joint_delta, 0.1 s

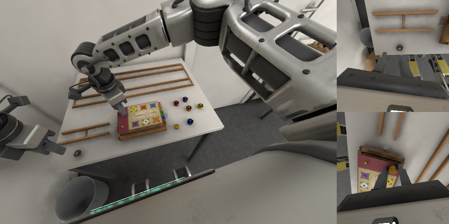R joints 100 -4 -110 79 -76 72 141, 416 83 846, 0 -1 -100, 89 46 0, 30. L joints 89 78 -94 135 86 -86 40, 304 280 864, 0 0 -100, -29 -96 0, 34. Torso joints 343. Base. Head -17 55. Camera 109 -21 1205, 55 -17 -82, -29 -96 0

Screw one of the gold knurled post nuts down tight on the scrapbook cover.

R485507519502478514200500
